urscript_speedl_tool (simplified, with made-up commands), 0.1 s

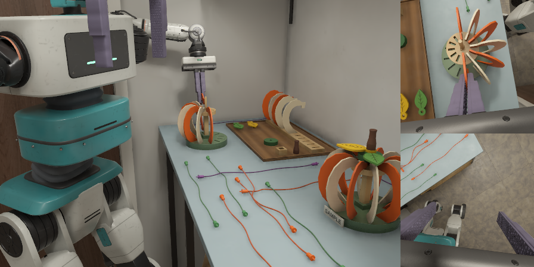R -106 55 591, 0 100 0, -48 0 -88, 128. L -2 308 1388, 6 95 -30, -98 -1 -20, 3. Base. Camera 459, -1 30 95, 100 2 0

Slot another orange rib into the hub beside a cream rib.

right: speedl(in_tool([0.000, 0.000, 0.000, 0.00, 0.00, 0.00]), a=5)
right: rq_move(0)
left: speedl(in_tool([-0.004, -0.004, 0.022, 0.00, 0.00, 0.00]), a=5)
left: rq_move(254)
set_base([0.000, 0.000, 0.00])
